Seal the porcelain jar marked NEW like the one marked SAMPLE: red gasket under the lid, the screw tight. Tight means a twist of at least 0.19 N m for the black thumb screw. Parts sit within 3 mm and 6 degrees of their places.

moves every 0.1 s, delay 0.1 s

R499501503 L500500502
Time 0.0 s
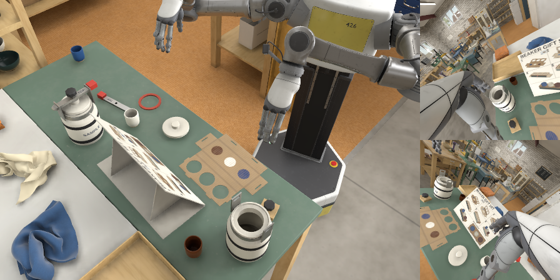C551 R471695525500600500458500409104t509490633i525612635m507613635r489613631e478713607 L544697428500600500542500591104t509510633i525388635m507387635r489387631e642664441

Ri499500500m500498500
Ri497500500m499479498r500489501
Ri494500500m498453484r499455493 L499501502
Ri493500500m500443458r499437468
Rm501460455r500449443
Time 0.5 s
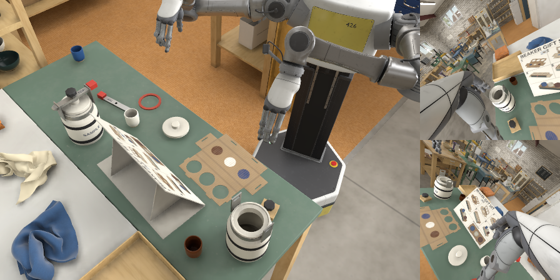C551 R471695525500600500458500409077t509490633i518612634m505554605r488554610e478713607 L544697428500600500542500591104t509510633i525388635m507387635r489387631e642664441

Rm502484469r500478451
Rr501496479
Rm500499493r501500493
Rm500500495
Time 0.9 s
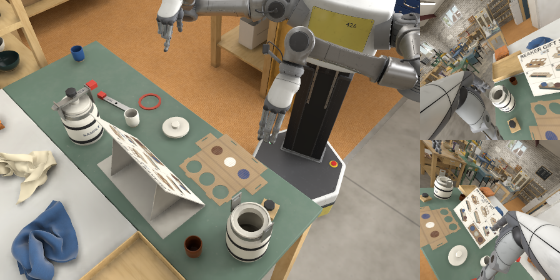C551 R471695525500600500458500409073t509490633i517611635m507547584r489543574e478713607 L544697428500600500542500591104t509510633i525388635m507387635r489387631e642664441

B503504500
B511514500
R501501500 B519524500
B522526500
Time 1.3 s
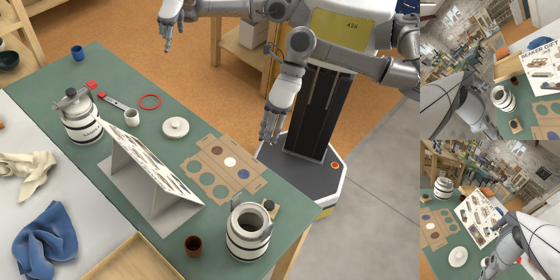C551 R473695520500600500458500409073t509490633i517610635m507547580r489543572e481712600 L547696423500600500542500591104t509510633i525388635m507387635r489387631e645664435

B518521499
hold
hold
hold
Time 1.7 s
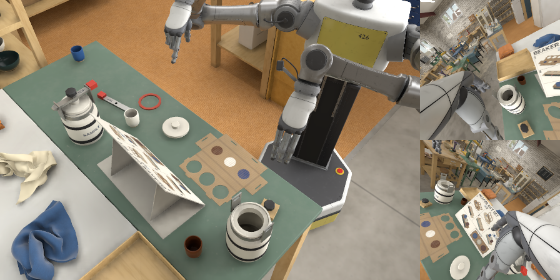C551 R478694511499600501458500409073t509490633i517610635m507547580r489543572e485714595 L552697414499600501542500591104t509510633i525388635m507387635r489387631e648664428

hold
hold
hold
hold
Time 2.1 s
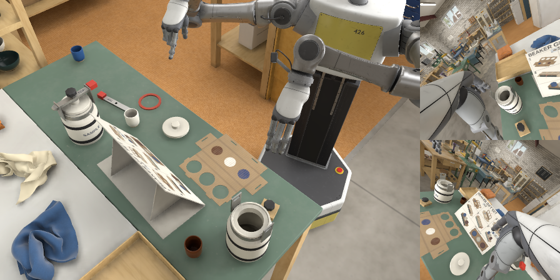C551 R477695512500600501458501409073t509490633i517610635m507547580r489543572e484712595 L550697415500600500542500591104t509510633i525388635m507387635r489387631e649664428

hold
hold
hold
R495512506500498500500t501504501i500498501e501497506 L510502498
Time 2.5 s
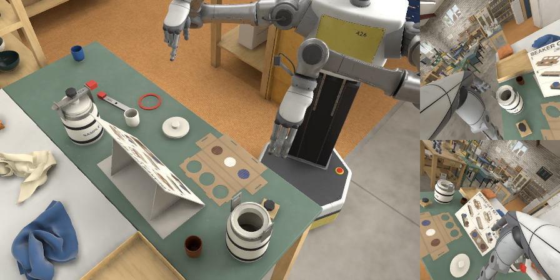C551 R476695514500600500458500409073t509490633i517610635m507547580r489543572e484713595 L550697417500600500542500591104t509510633i525388635m507387635r489387631e648664428

R491523507500496500500t501508501i499494501e505502515 L523505491
R487533511500493500500t502510500i500491500e510506526 L534506488
R482541515500491500500t502510500i500490500e513507531 L540506488
R477550519500488500500t502510499i500491499e515518526 L547507486
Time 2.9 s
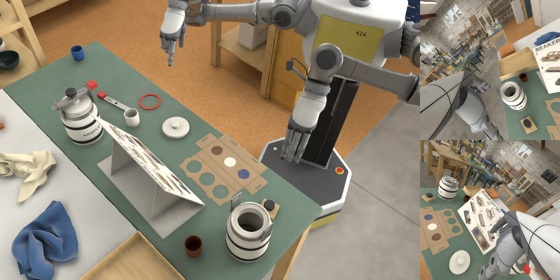C551 R471708517500600501466501406056t511501634i517600636m507547580r489543572e490718607 L563699411499600500542500591104t509510633i525388635m507387635r489387631e662666424

R474556521499486500500t502510496i500491496 L553508484
R473558520499483500500t503510493i500490493 L556510482
R474558519500481500500t503509490i500490490 L557511481
R475558519500479501500t502509492i500491492 L557511481e554511502
